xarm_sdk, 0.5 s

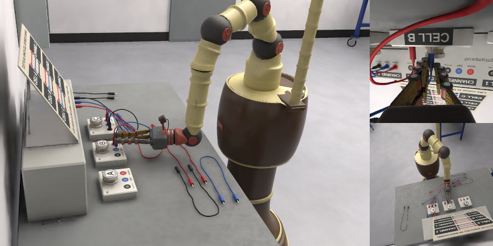R 686 145 897, 98 -20 -7, 20 98 -4, 11. Base. Camera 927 1516 1736, -30 -83 -48, -95 30 8
arm.set_servo_cartesian([685.5, 144.6, 896.9, -150.9, 85.7, -162.5])
arm.set_gripper_position(73)
base.move(0.0, 0.0, 0.0)

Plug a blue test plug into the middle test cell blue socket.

arm.set_servo_cartesian([684.6, 144.6, 886.1, -151.2, 85.6, -162.7])
arm.set_gripper_position(3)
base.move(0.0, -0.2, 0.0)
